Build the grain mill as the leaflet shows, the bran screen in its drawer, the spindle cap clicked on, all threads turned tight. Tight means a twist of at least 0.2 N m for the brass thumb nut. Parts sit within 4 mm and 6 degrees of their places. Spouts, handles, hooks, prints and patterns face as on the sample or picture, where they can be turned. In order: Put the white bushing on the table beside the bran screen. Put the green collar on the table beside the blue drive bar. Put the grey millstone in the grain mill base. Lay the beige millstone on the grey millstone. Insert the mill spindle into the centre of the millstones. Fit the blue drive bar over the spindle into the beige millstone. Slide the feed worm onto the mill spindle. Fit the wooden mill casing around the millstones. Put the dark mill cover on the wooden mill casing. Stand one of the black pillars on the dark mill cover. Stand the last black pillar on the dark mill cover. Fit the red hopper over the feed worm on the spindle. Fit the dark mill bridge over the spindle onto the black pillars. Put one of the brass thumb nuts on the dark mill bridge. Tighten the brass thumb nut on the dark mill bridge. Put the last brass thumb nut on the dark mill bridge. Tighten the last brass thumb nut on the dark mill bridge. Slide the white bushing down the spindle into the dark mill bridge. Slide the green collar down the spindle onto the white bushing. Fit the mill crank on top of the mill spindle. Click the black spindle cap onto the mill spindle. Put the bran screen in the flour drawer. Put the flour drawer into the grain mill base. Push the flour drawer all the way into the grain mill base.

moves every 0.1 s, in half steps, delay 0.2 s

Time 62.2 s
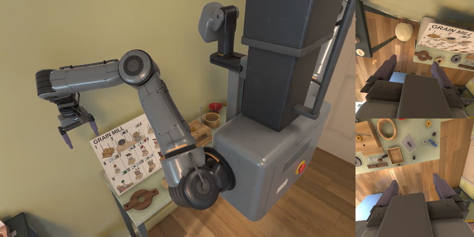C536 R594634522500600500577500564094e638555461 L399636412500600500577500564094e472560393

hold
R500496500 L500498500
R500488500e500488500 L500490500e500488500
R500478500e500478500 L500478500e500476500
R499468502e502468501 L499466502e500468500
R500460500e500462500 L500460500e500462500
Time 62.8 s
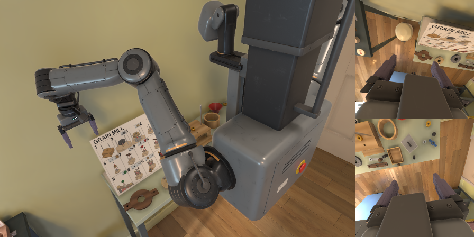C536 R594631522500600500577500564094e638553461 L399634412500600500577500564094e472557393

R500452500e497456496 L500452500e499456497
R500452500e497456496 L500452500e499458497
R500458500e498460499 L500458500e500460500
R500462500e500462500 L500462500e500460500
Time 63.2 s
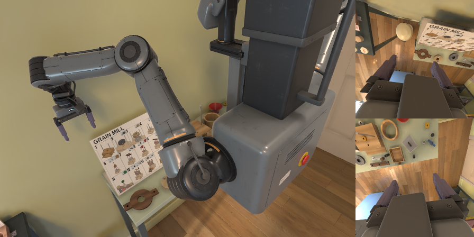C536 R594621522500600500577500564094e637543461 L399624412500600500577500564094e472548392

R500462500e500460500 L500460500e500460500
R500460500e500460500 L500458500e500460500
R500462500e500462500 L500462500e500460500
R500460500e500460500 L500462500e500460500
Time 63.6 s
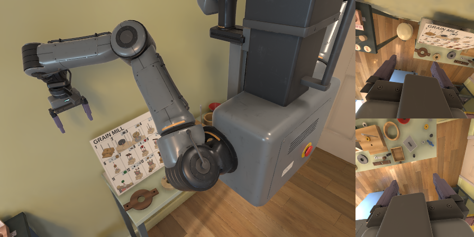C536 R594612522500600500577500564094e637534461 L399615412500600500577500564094e472539392

R500458500e500458500 L500458500e500460500
R500460500e500460500 L500460500e499460502
R500462500e502462501 L500462500e500460500
R500462500e500462500 L500462500e500460500
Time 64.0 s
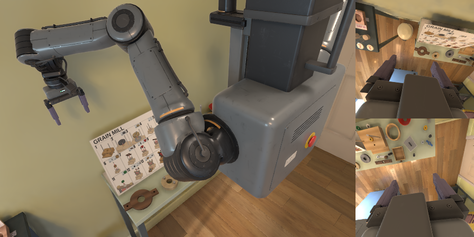C536 R594603522500600500577500564094e637525461 L399606412500600500577500564094e472530392

R500462500e500460500 L500462500e500462500
R500460500e500460500 L500460500e500462500
R500460500e500460500 L500460500e500460500
R500462500e500460500 L500460500e500460500
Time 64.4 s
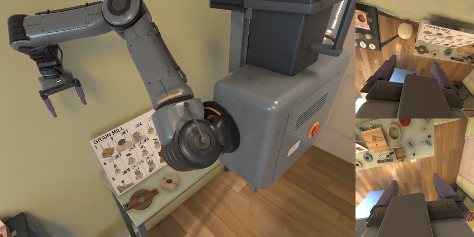C536 R594594522500600500577500564094e637517461 L399597412500600500577500564094e472522392

R500462500e500462500 L500462500e500462500
R500464500e501464503 L500466500e499464502
R500472500e503466504 L500472500e500466504
R500482500e503476504 L500482500e502474505
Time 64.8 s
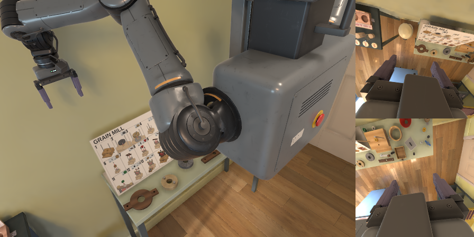C536 R594586522500600500577500564094e637508461 L399588412500600500577500564094e472513393

hold
hold
hold
hold
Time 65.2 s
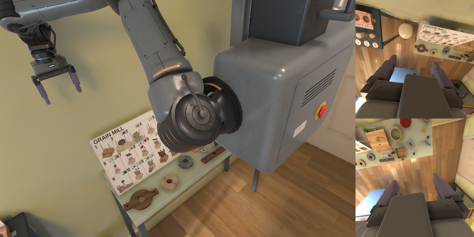C536 R594584522500600500577500564094e638505461 L399586412500600500577500564094e472510393

L500498500
hold
L500500500
L500504500
L501510503503500499500
L501516503504498497500
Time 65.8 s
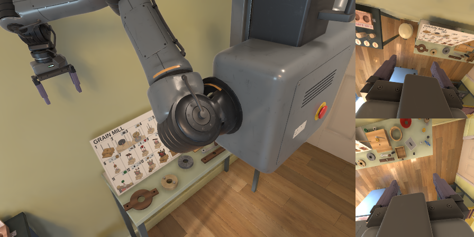C536 R594584522500600500577500564094e638505461 L399586412500600500577500564094e472510393

L501522503504498497500
L502528505505498498500
L504532506508496497500e498518514
L505536504508496497500e494522517
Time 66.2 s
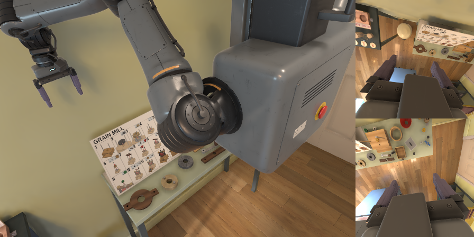C536 R594584522500600500577500564094e638505461 L399591413502600503576497565094e471512394

L503542504508496497500e493522514
L502546505511494496500e491522514
L503550504512494497500e490526515
L503552504512494497500e491530518
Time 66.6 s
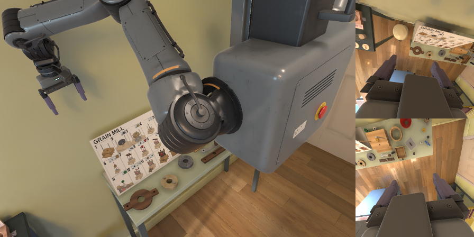C536 R594584522500600500577500564094e638505461 L400599414504599509574491567094e470517398

L504556502512492497500e493532519
L502558501513490500500e493534519
L502558496515488501500e495536520
L501558494515488501500e493540519
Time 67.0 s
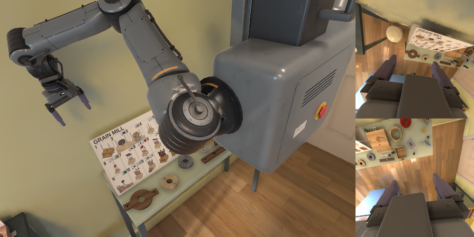C536 R594583522500600500577500564094e638505461 L401612415505598519569483570094e468524402

L499560493514488502500e493544519
L499560488515486505500e495546520
L496558485516486508500e497550521
L494556480515484510500e494552517
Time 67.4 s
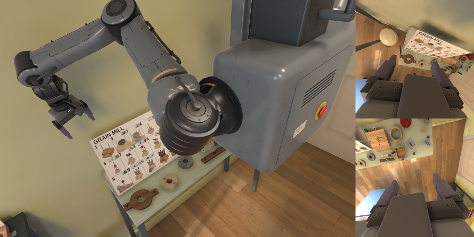C536 R594584522500600500577500564094e638505461 L401625413501595531563475574094e466534406

L492554474515484511500e498558519
L491550469513484515500e498560517
L489546464514482518500e501562516
L488538456512482521500e501560512
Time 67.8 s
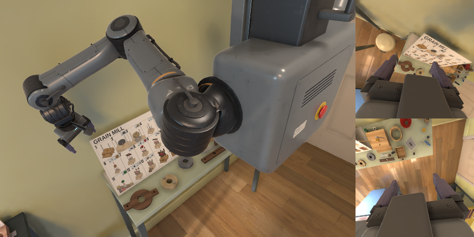C536 R594583522500600500577500564094e638505461 L399637408489591541556471578094e465546410

L486532451511482523500e506564512
L486526447511482528500e506572512
L486516440509484531500e506570510
L486506436507484532500e509568504
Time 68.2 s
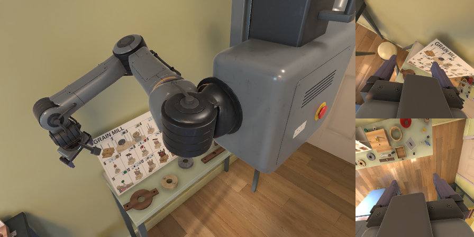C536 R594583522500600500577500564094e638505461 L396645398469583546549473583094e466561413

L488496432505486536500e512572503
L491484431503488539500e515574501
L496472429502490543500e517574497
L500460431501490545500e524572492
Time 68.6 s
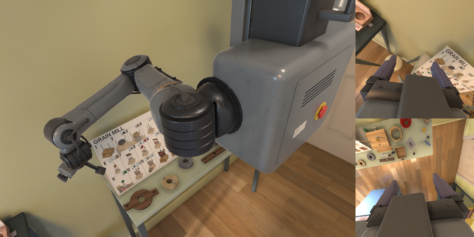C536 R594583522500600500577500564094e638505461 L394646383444569545546481587094e468577413

L508448433497494547500e528574493
L515436436496496549500e528574487
L523424442493500552500e526570483
L529414449487508556500e526570479
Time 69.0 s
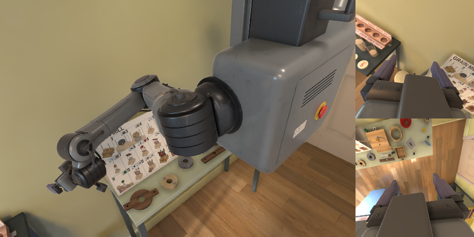C536 R594583522500600500577500564094e638505461 L394636368421546540545498589094e474593411

L526420464473522551500e522560477
L514450485466532535500e510538483
L497478496463530518500e500516491
L487490500462526510500e494506495
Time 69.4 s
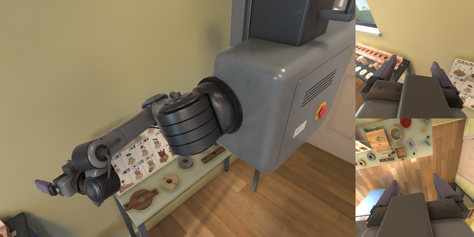C536 R594583522500600500577500564094e638505461 L400619359413521546550529582094e479606407

L485492499461524508500e493502497
L485492499461524508500e493502497
L485492499461522508500e493502497
L487490500460522510500e495502497
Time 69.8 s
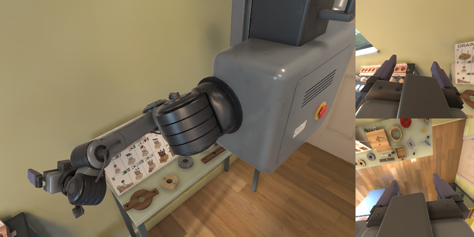C536 R594583522500600500577500564094e638505461 L398617359422530556562554557094e478608405

L486488502458520509500e495502496
L486488502458518509500e498504495
L485488499461516508500e497508492
L478488494465508503500e497524483
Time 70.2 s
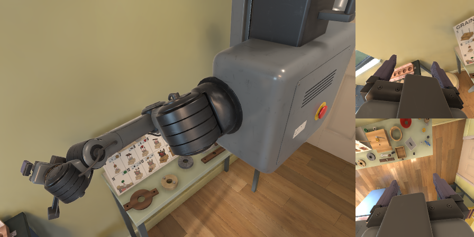C536 R594583522500600500577500564094e638505461 L394615359430543557565571526094e477609404

L472490489478492496500e504546469
L473492487494478488500e512560457
L476494491507470486500e519562451
L479498499513468486500e522560449
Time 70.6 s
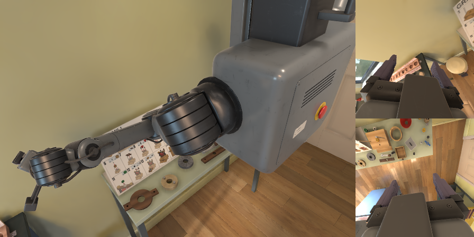C536 R594584522500600500577500564094e638505461 L389612357431555546566574510094e478619397

L483502507514470489500e525556448
L487506514516474490500e528552447
L491510523516476490500
L494514526516478490500
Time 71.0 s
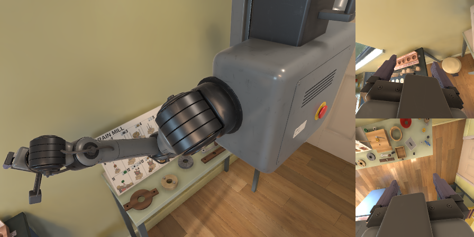C536 R594583522500600500577500564094e638505461 L385612358427559535569566531094e483632384

L498520532518480491500
L502524537518482491500
L509530537518482491500
L512532539519484489500
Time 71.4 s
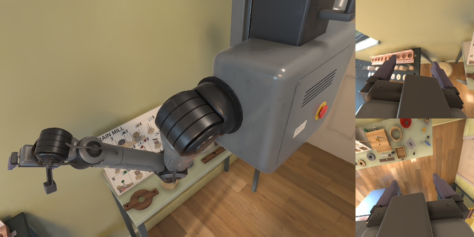C536 R594583522500600500577500564094e638505461 L384616364427561530567555550094e490641372

L516536541517486488500
L519538540516486490500
L522542537517488488500
L527544537517490488500
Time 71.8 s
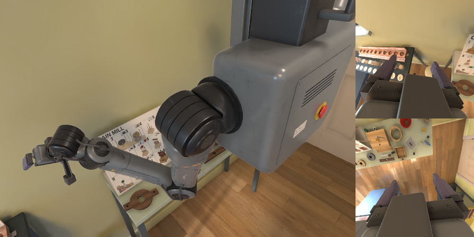C536 R593583522500600500577500564094e638505461 L387624373428563529564542565094e497647357

L528544538515490487500
L531546533513490486500
L530544530512490488500
L533544529512492488500
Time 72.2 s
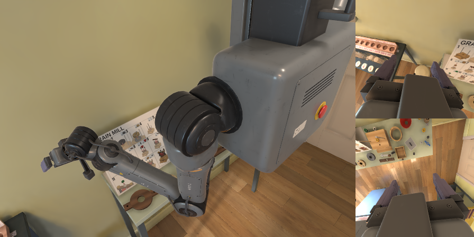C536 R594583522500600500577500564094e638505461 L393633381432566531561528574094e503649346

L533542525512492488500
L534540525512492488500
L533536520510494489500e524500474
L530534516507494490500e520500476
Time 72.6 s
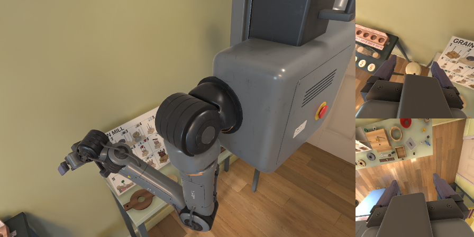C536 R594583522500600500577500564094e638505461 L400643387436570532557515581094e509650339

L527532513507496490500e518498480
L528528516507496490500e518498482
L525526508504496491500e517498484
L521522508505496494500e515500492
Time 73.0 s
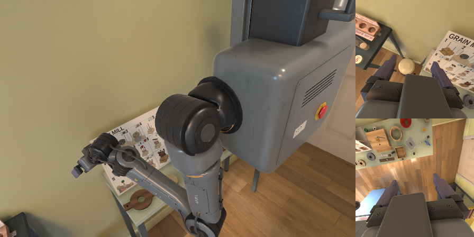C536 R594583522500600500577500564094e638505461 L406650391440572534554506584094e512649333

L514516507504496495500e511500492
L512512503502498496500e506498492
L507506503e504498495
L504504502e503500499
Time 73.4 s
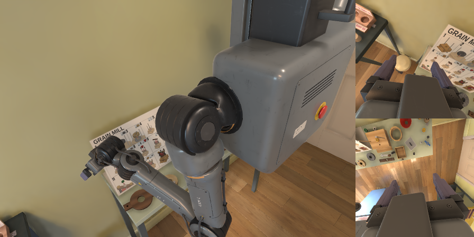C536 R594583522500600500577500564094e638505461 L411655392442574535552501586094e515649330

Le500500500
Le500500500
Le500500500
Le500500500
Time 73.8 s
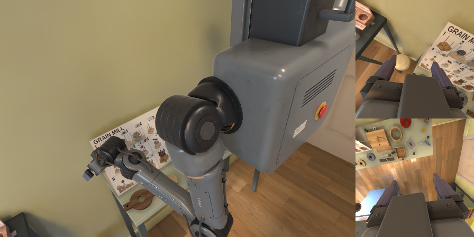C536 R594583522500600500577500564094e638505461 L411656392442574535552500586094e515649330

Le500500500
Le500500500
hold
R499504502500498500500
R496508503501496503500
R493514505500494504500
R492520507502490505500
R490524511504486506500e515524514
